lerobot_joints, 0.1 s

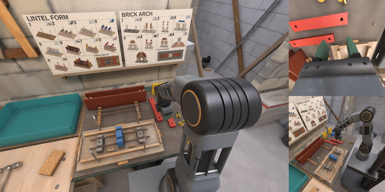R joints 4 7 126 -15 47 -86, 408 -58 128, 2 -19 -98, -100 -5 -1, 52. Torso joints 525. Base. Head -12 44. Camera 20 149 677, 70 -15 -69, -21 -98 0
{"j1.pos": 3.7, "j2.pos": 7.1, "j3.pos": 125.7, "j4.pos": -15.1, "j5.pos": 46.5, "j6.pos": -86.1, "grip.pos": 55, "t1.pos": 525.0, "forward.pos": 0.0, "left.pos": 0.0, "turn_left.pos": 0.0, "pan.pos": -12.0, "tilt.pos": 43.9}

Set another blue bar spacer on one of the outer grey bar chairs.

{"j1.pos": 10.4, "j2.pos": 14.6, "j3.pos": 117.0, "j4.pos": -17.4, "j5.pos": 48.6, "j6.pos": -80.6, "grip.pos": 55, "t1.pos": 525.0, "forward.pos": 0.0, "left.pos": 0.0, "turn_left.pos": 0.0, "pan.pos": -11.9, "tilt.pos": 43.9}
